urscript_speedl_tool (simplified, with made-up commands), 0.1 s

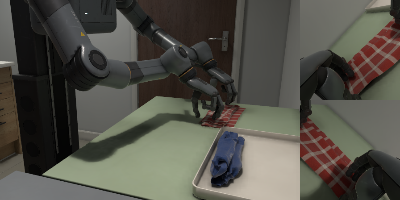R 194 302 932, 3 100 -2, 96 -3 -29, 40, tips 16 19 123, 26 75 125, 6 75 125, -13 40 67. L 291 302 1117, 3 100 -3, -80 5 60, 40, tips 17 -18 124, 26 -75 125, 6 -75 125, -13 -40 67. Base. Camera 333, 0 26 97, 100 0 0

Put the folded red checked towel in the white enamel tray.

right: speedl(in_tool([0.003, -0.010, 0.042, -0.03, 0.02, 0.05]), a=5)
right: rq_move(147)
right: set_thumb([0.000, 0.000, 0.000])
right: set_index([0.000, 0.000, 0.000])
right: set_middle([0.000, 0.000, 0.000])
right: set_ring([0.000, 0.000, 0.000])
left: speedl(in_tool([-0.004, 0.004, 0.040, 0.00, 0.00, 0.00]), a=5)
left: rq_move(147)
left: set_thumb([0.000, 0.000, 0.000])
left: set_index([0.000, 0.000, 0.000])
left: set_middle([0.000, 0.000, 0.000])
left: set_ring([0.000, 0.000, 0.000])
set_base([0.000, 0.000, 0.00])
